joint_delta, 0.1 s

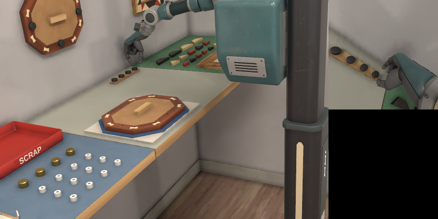R joints 91 47 -108 53 97 -37 7, 732 -382 50, 3 0 -100, 100 1 3, 22, tips 15 21 125, 15 72 126, 6 44 74, -10 40 66, -21 39 59. Torso joints 678. Base. Camera -379 1159 577, 50 -78 -38, -86 -50 -9

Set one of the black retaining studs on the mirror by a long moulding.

R499499499502498502504501t500499500i500500500m500500500r500500500l500500500 B500500500
